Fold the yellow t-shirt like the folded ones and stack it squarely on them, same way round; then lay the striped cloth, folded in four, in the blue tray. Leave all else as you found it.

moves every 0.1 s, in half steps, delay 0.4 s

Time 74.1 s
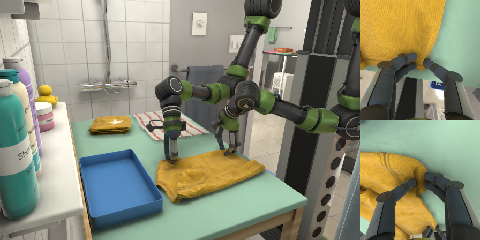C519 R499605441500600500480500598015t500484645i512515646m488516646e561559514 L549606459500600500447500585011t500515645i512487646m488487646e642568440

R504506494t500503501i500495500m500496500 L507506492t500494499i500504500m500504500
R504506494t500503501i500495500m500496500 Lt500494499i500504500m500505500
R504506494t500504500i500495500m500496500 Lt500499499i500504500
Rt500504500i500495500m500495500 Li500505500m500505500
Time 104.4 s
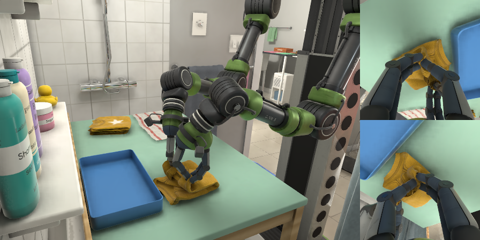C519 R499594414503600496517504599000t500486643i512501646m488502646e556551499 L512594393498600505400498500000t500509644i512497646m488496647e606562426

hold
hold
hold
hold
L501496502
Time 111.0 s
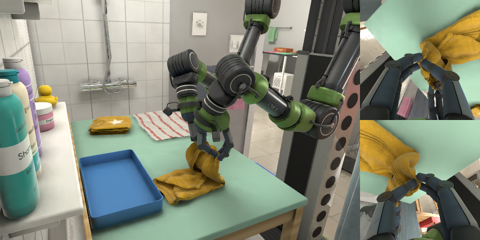C519 R521581427534593514518479596000t500487643i512501646m488502646e558552500 L532581405529593522404526512000t500509644i512497646m488496647e604561424

R456528475508500485500 L452528473508500485500
R457530477508500485500 L454530472509500487500
R463528481 L461528477506500490500
R469528484504500494500 L469526482504500494500
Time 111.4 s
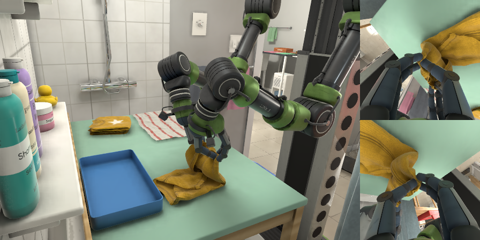C519 R518583425543588519516472595000t500487643i512501646m488502646e553547495 L529583403537589528407535514000t500509644i512497646m488496647e598557421

R478526487 L475524486503500496500
R481524489501500497500 L478524488501500497500
R484524490 L481524489
R485524492 L482524491
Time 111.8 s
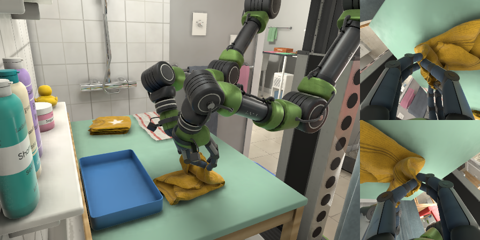C519 R512588422549584522514467594000t500487643i512501646m488502646e546539490 L522588399543584531410541516000t500509644i512497646m488496647e590552417

R488524495502500499500 L485524492502500499500
R492522497 L488522495501500497500
R495514498 L494516496
R498508501
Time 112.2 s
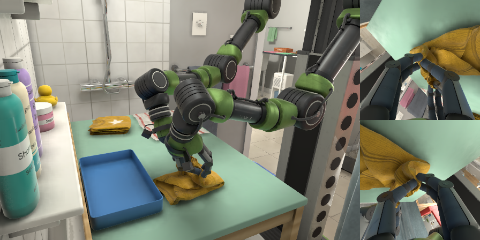C519 R509592420550583523513466593000t500487643i512501646m488502646e542533487 L519592397545584532411542516000t500509644i512497646m488496647e587549415

L501502502
hold
hold
hold
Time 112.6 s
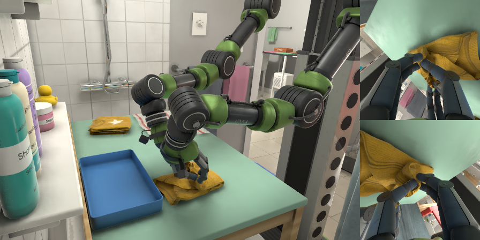C519 R507595419551583524513466593000t500487643i512501646m488502646e540530485 L517595396546583532411543516000t500509644i512497646m488496647e585548414

hold
hold
R503496505
hold
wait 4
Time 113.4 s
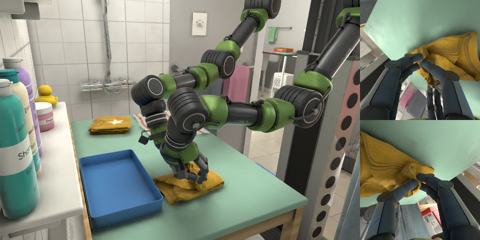C519 R507595419550583524513466593000t500487643i512501646m488502646e540531485 L517595396546583532411543516000t500509644i512497646m488496647e585548414

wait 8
R502498504498500501500t500527486i500479487m500477486 L501498502499500503500t500472483i500522487m500524486
R502498504497502504500t500518492i500489493m500488492 L501498502496500506500t500482490i500512493m500514492
R499500503496502504500t500502499i500507499m500506498 Lt500500498i500494499m500496498
R499500503495500507500t500492502i500519500m500518500 L498500501496500509500t500512501i500483501m500484500
R496500502495500507500t500489503i500520501m500519501 L496500500496500509500t500515502i500481501m500482500
R496500500495500507500t500488503i500517501m500518501 L495500498496500509500t500515502i500484501m500483500
R495500498495500507500t500495502i500507501m500508501 L495498498495500507500t500506501i500493500m500493500
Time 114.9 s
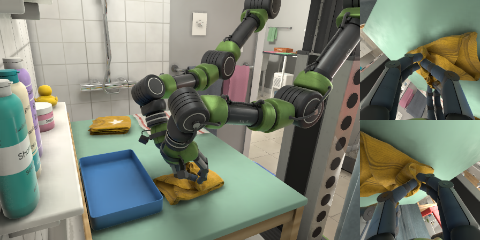C519 R507595419550584523514467593000t500487643i512502646m488503646e541532486 L517595396544584532410541516000t500509644i512497646m488495647e586549414

R495500498495500507500t500499500m500502500 L494498496495500507500
R493498499496500509500i500499500m500498500 L494498496495500507500t500499500i500501500m500501500
R493498499496500509500m500498500 L494500496496500509500t500499500
R489498496493500513500 L491500496493500513500
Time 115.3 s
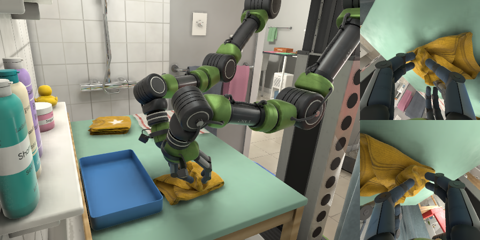C519 R507595419547586520515470594027t500477646i512522646m488522647e542534488 L516595396541586530409538515027t500523645i512479646m488478646e587550415

R486500494490500516500 L488500495490500516500
R481500489489500519500 L482498491489500519500
R476500488488500520500 L479498490488500520500
R471498483488500522500 L476500488488500522500
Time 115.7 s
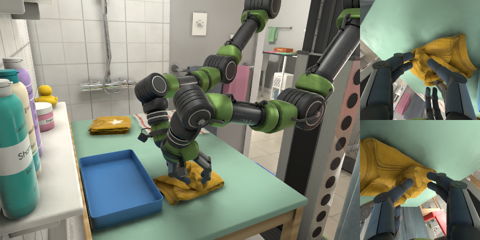C519 R505595418543588518516473595027t500478645i512522647m488521647e543536489 L515596395537589528407534514027t500523645i512479646m488478646e588550416

R469500484488500522500 L473500487487500522500
R469500482487500522500 L473500487487500522500
R471500483487500522500 L475498486487500522500
R475500486487500522500 L480500488488500522500
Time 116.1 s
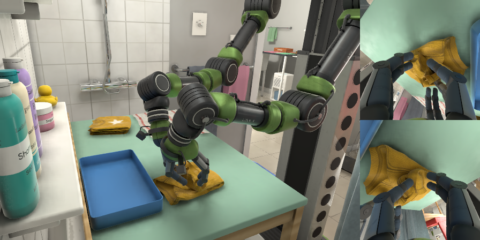C519 R502596416534593513518480596027t500478645i512522647m488521647e545538490 L512596393528593522404526513027t500522645i512479646m488478646e590552417

R479496490487500522500 L485496488488500522500
R484486495487500522500 L490486485487500522500
R491474500487500522500 L496474479487500522500
R495458503487502522500 L505458475487500522500
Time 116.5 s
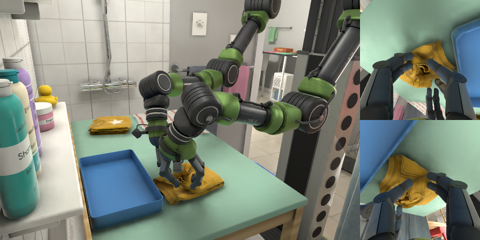C519 R496596413523597507520488597027t500478645i512522647m488521647e546540491 L507596391517597516402515511027t500522645i512479646m488478646e592554418

R498448505488500522500 L510446470486502521500
R503442505492490515500 L516444469489510514500
R507444505496478511500 L521446471490518507500
R515448503501468506500 L527452473492524502500
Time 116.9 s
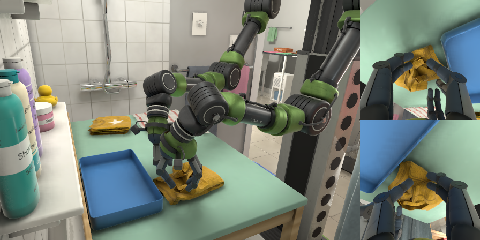C519 R493594412511599500521497598027t500478645i512522647m488521647e550544494 L506594388505599510401504511027t500522645i512479646m488478646e596556419

R521450503504464504500 L533454477493528499500
R533450503504464504500 L543456478495530498500
R538452503504466504500 L546458484495530498500
R531464504504474503500 L537470488496522497500
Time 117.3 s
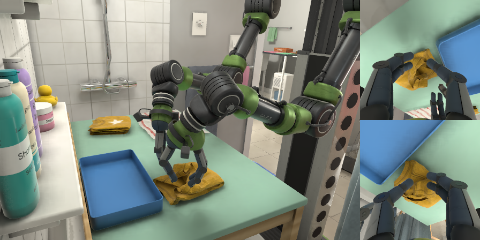C519 R494586412503600496515503599027t500478645i512522647m488521647e551546495 L508586383498600504401497516027t500522645i512479646m488478646e598557418

R520478503 L522482495
hold
hold
L501498502
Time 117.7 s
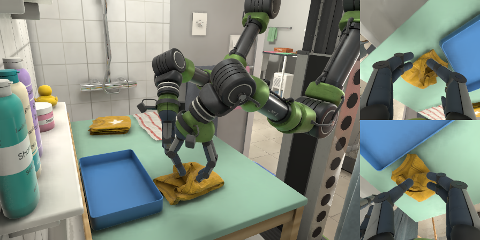C519 R498579412501600499497501600027t500478645i512522647m488521647e552546494 L514580379499600501405498531027t500522645i512479646m488478646e599557416

hold
hold
R511500499500506500500t500492500i500508500m500509500 L511500499498504501500t500509500i500491500m500492500
R520504495500512500500t500483500i500516500m500517500 L517500498499510503500t500518500i500482500m500483500
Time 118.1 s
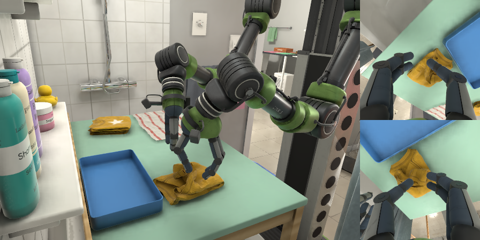C519 R499577413501600500492500600027t500478645i512522647m488521647e552545494 L515578378499600500406499535027t500522645i512479646m488478646e599556415

R528508493500516500500t500476500i500524500m500524500 L525502496497514504500t500525500i500475500m500476500
R529512492500518500500t500475500i500525500m500525500 L527502495497516504500t500525500i500475500m500475500
R530514494500518500500 L527502495497516504500t500517500
R529516492498518501500 L526504498497516504500i500490500
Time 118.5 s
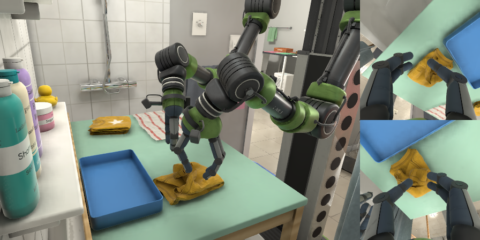C519 R500577412501600500494500600039t500471646i512527647m488527647e553546494 L516579378499600500407499536040t500529646i512473646m488472646e600557415

R527518495500518500500 L526504498497514504500
R524520494500518500500 L524502499497516504500
R523520497500518500500 L524502499497516504500
R522520495499518503500i500501500 L522502500497516504500
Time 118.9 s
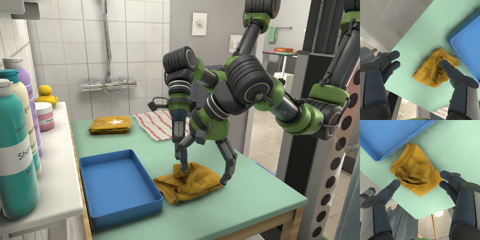C519 R505579410501600500504500600087t500447646i512551647m488551647e556548494 L520579377497600499410498544087t500553646i512449647m488449647e603558416

R519522497499518503500 L521504501497516504500
R517524498500518500500 L519502502497514504500
R515526499500518500500 L518502504497516504500
R513526500500518500500 L517502507497516504500
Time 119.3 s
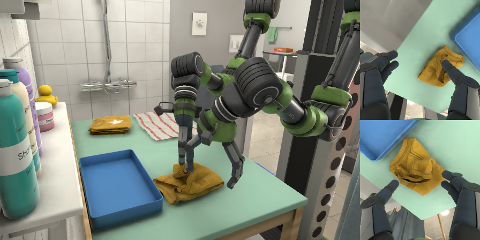C519 R508583409500600500513500599089t500446646i512552647m488552647e559550495 L524580376495600498414497551089t500554646i512447647m488448646e605559416

R513528503500514500500 L515502508496518504500
R511528504500510500500 L515502508494518505500
R509532504500506500500 L515502508494520505500
R508534503 L513502509494520505500
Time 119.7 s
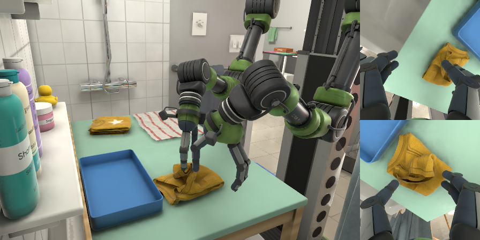C519 R511587409500600500523500597089t500446646i512553647m488552647e562551496 L526580376493600497419496558089t500554646i512447647m488448646e607560417

R506538504500504500500 L513502507494520505500
R506540504 L513504507494520505500
R504542503498504501500 L513504507494520505500
R504542503 L511502508494520505500
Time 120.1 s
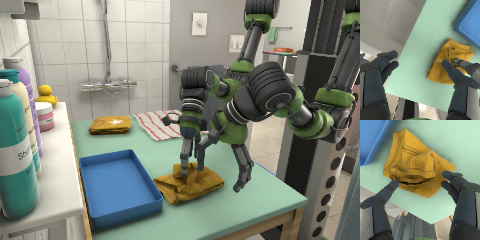C519 R512592409500600500527500596089t500446646i512553647m488552647e563553497 L528581377489599495425495566089t500554646i512447647m488448646e609561418

R504530503 L508500507496516504500
hold
hold
hold
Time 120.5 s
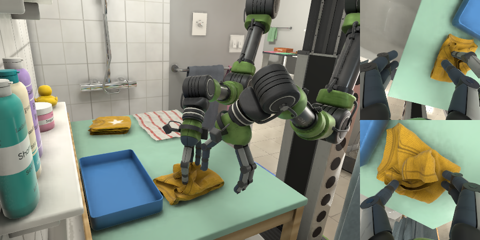C519 R513598409500600500529500596089t500446646i512553647m488552647e564553498 L530582378486599493433496574089t500554646i512447647m488448646e611562419

hold
hold
R501500502
hold
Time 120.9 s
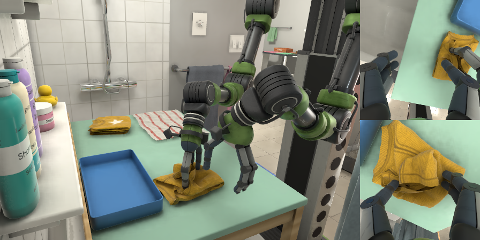C519 R513601409500600500529500596089t500446646i512553647m488552647e565554499 L530582378484598493436496577089t500554646i512447647m488448646e612562419

R501502502
hold
R499502503
hold
R499502503
hold
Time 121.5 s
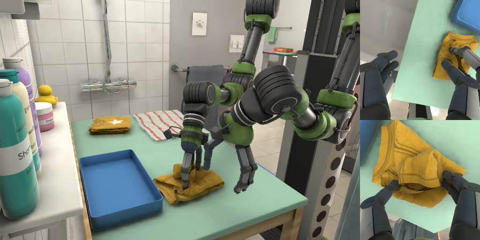C519 R513601409500600500529500596089t500446646i512553647m488552647e565554499 L530582378484598493436496577089t500554646i512447647m488448646e612562419

R502502504
hold
R502502504
R501502502
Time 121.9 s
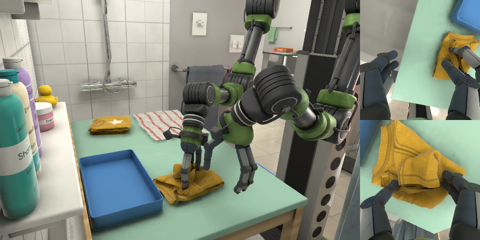C519 R513601409500600500529500596089t500446646i512553647m488552647e565554499 L530582378484598493436496577089t500554646i512447647m488448646e612562419

R501502502
R501502502
R501502502
hold
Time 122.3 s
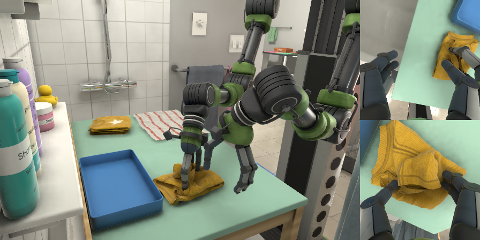C519 R513602409500600500529500596089t500446646i512553647m488552647e565554499 L530582378484598493436496577089t500554646i512447647m488448646e612562419

Rm500501500
hold
hold
R502504504
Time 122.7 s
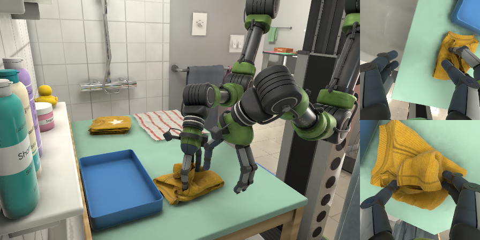C519 R513602409500600500529500596089t500446646i512553647m488552647e565554499 L530582378484598493436496577089t500554646i512447647m488448646e612562419

R502510504m500501499
R502512504502502499500
R502512504502500499500
R502506504500494500500m500501500
R502504504500484500500m500501500
R501502506498478501500
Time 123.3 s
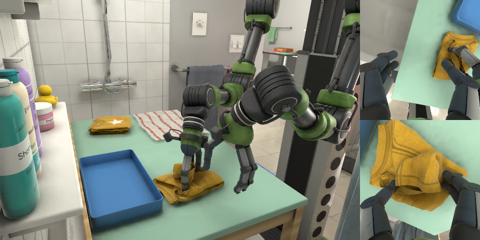C519 R513604409500600500529500596089t500446646i512553647m488553646e565554499 L531582378484598493436496577089t500554646i512447647m488448646e612562419

R502502508500476500500
R503502510498474501500
R503502510500474500500t500499500m500501501
R504502512498472501500
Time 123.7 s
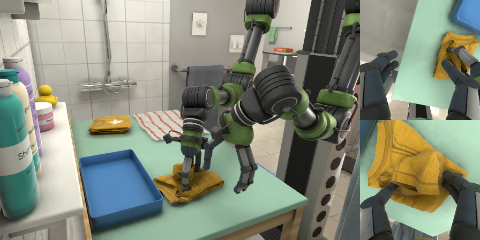C519 R513604409500600501524499597090t500446646i512553647m488553646e564554498 L531582378484598493436496577089t500554646i512447647m488448646e612562419

R503502514500472500500
R504502516497472499500
R503502519499474498500
R504502521499474498500
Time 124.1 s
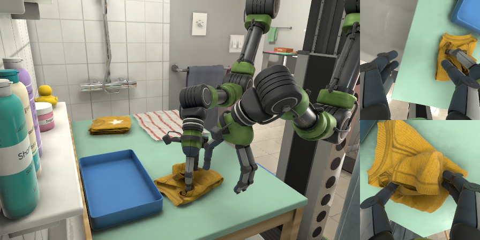C519 R513604410500600501511499599090t500446646i512553647m488553647e564554499 L531582378484598493436496577089t500554646i512447647m488448646e612562419

R504502521500474500500m500501500
R505504522498472501500
R506504524498472501500t500501500
R506502524500474500500
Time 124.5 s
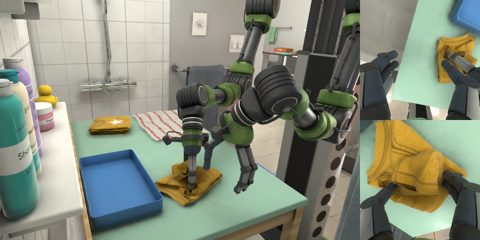C519 R514604412500600501497499600090t500445646i512553647m488553647e563554500 L531582378484598493436496577089t500554646i512447647m488448646e612562419

R506502524499474498500
R505502520i500500499
hold
hold
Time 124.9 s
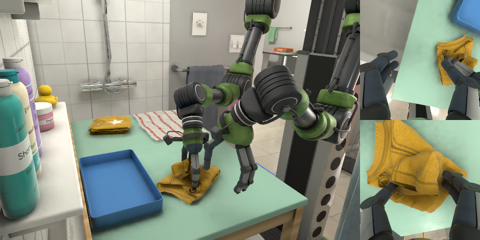C519 R514604415500600500483499599090t500446646i512553647m488553647e563555502 L531582378484598493436496577089t500554646i512447647m488448646e612562419

Ri500501500
Rm500501499
hold
Ri500501501
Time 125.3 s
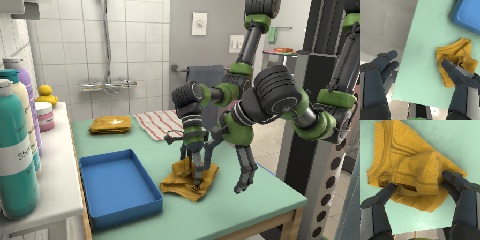C519 R515604417500600500475500597089t500446646i512552646m488553647e563555502 L530582378484598493436496577089t500554646i512447647m488448646e612562419

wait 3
R499502512499490503500
R497504520497480504500m500501501
R494504528497470504500i500502500 L501498502498502501500
R493502530496466504500 L501498502498504501500
R493502530495466503500
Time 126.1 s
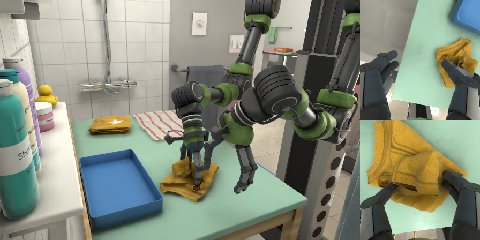C519 R515604417500600500474500597090t500446646i512553647m488553646e563555503 L531582378484598493436496577089t500554646i512447647m488448646e612562419

R492502529495466503500 L500500504
R492504529495466503500i500501500 L500500504498504501500
R494504528496464504500
R493504526496464504500 L500498504
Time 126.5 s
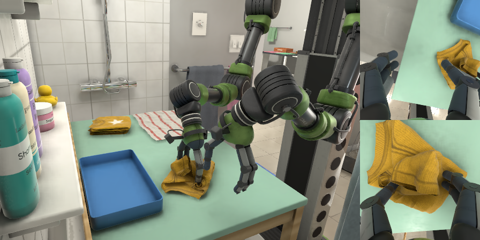C519 R514604421498600499459500591090t500446646i512553647m488553647e562556504 L531582378484598492438496578089t500554646i512447647m488448646e612562419

R495504525496464504500 L498498505498504501500
R494504523496464502500
R496504522496466502500 L498500505
R495504521495466503500 L498500505499502503500
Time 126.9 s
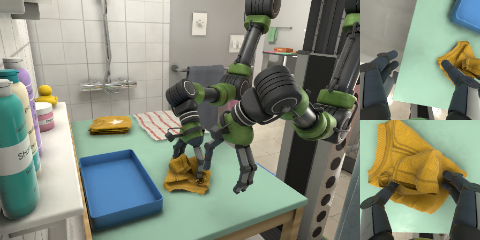C519 R512604424496600496443501582090t500446646i512553647m488553647e561556506 L530582379483598492439496579089t500554646i512447647m488448646e612562419

R497504520495466503500 L498500505499504503500
R497504520495464503500m500502500 L499500507
R496504518495464503500
R495504516495464503500 L499500507500504500500
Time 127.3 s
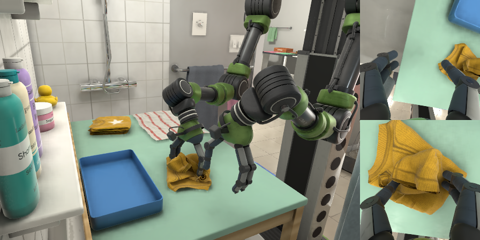C519 R512604427495600494429501571090t500446646i512553647m488553647e560556507 L530582379483598492440496580089t500554646i512447647m488448646e612562419

R496502513495466503500
R497502513495466503500 L497500508498504501500
R498502510496468502500t500501499
R500494509495478503500 L498500510496506502500
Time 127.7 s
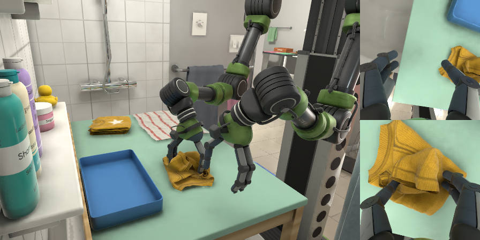C519 R511604429494599491418500557090t500446646i512553647m488553647e559556507 L530582380482598492441496581089t500554646i512447647m488448646e612562420

R499484507495492503500i500500499 L496500511496510502500
R499466507495504503500 L496500513495514503500
R500450504495510503500t500499501i500499500 L495500516495516503500
R500438504495512503500m500499500 L494500519495516503500
